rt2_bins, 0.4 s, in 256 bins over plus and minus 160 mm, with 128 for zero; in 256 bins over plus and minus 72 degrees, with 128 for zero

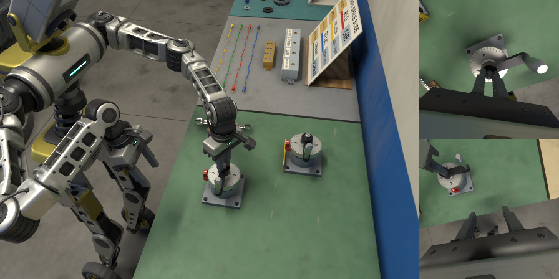R 408 -169 1072, 38 6 -92, 15 -99 0, 58. L 553 -8 987, -1 0 -100, -44 -90 0, 17. Base. Camera 798 -647 1780, -29 64 -71, 93 37 -4

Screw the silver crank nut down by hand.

0 128 128 128 128 128 128 121 128 128 128 128 128 45 225 128 128 128
